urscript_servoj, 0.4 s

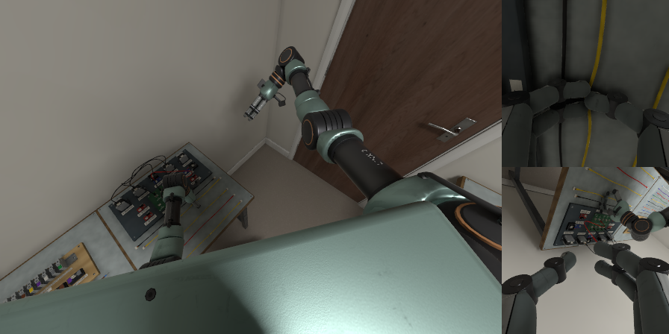R joints 62 5 34 47 -108 -145, 643 -128 330, -18 68 -71, -81 30 50, 19, tips 0 -19 146, 12 17 146, -12 18 146. L joints 7 -4 77 -4 -83 39, 450 203 0, 1 -1 -100, -79 -61 0, 0, tips 0 8 130, 12 -4 131, -12 -4 131. Torso joints 889. Base. Camera 120 -15 812, 50 -11 -86, -22 -98 0
servoj([1.0858, 0.0831, 0.5904, 0.8168, -1.8799, -2.5221]) # right
rq_move(217) # right
set_thumb([0.000, -0.019, 0.146]) # right
set_index([0.012, 0.017, 0.146]) # right
set_middle([-0.012, 0.018, 0.146]) # right
servoj([0.1135, -0.0781, 1.3384, -0.0731, -1.4419, 0.6776]) # left
rq_move(255) # left
set_thumb([0.000, 0.008, 0.130]) # left
set_index([0.012, -0.004, 0.131]) # left
set_middle([-0.012, -0.004, 0.131]) # left
set_torso([0.889])
set_base([0.000, 0.000, 0.0000])

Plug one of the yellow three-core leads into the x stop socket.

servoj([1.0883, 0.0828, 0.5869, 0.8162, -1.8792, -2.5227]) # right
set_index([0.012, 0.017, 0.147]) # right
servoj([0.1139, -0.0780, 1.3228, -0.0711, -1.4340, 0.6782]) # left
rq_move(254) # left
set_thumb([0.000, -0.009, 0.118]) # left
set_index([0.012, 0.009, 0.123]) # left
set_middle([-0.012, 0.008, 0.122]) # left
